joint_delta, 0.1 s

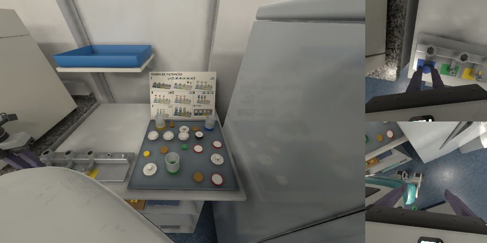R joints -9 112 71 141 152 -103 75, 161 -243 1180, 0 0 -100, 0 -100 0, 128. L joints 101 138 -98 96 82 -90 10, 51 678 919, 0 0 -100, 78 -63 0, 26. Torso joints 398. Base. Head 31 40. Camera 142 45 1376, 65 40 -64, 52 -85 0

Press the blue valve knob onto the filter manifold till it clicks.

R499498499501499500500500 L500500500500501499501512 B500500500
